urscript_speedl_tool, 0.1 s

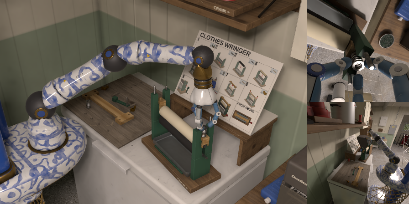R 170 844 1104, 7 99 -13, 53 -14 -83, 26, tips 0 -21 147, 17 11 146, -19 11 146. Base. Camera 1121, -1 56 83, 100 1 0

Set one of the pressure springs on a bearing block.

speedl(in_tool([-0.001, 0.002, -0.022, 0.00, 0.00, 0.00]), a=5)
rq_move(203)
set_thumb([0.000, 0.000, 0.000])
set_index([0.000, 0.000, 0.000])
set_middle([0.000, 0.000, 0.000])
set_base([0.000, 0.000, 0.00])
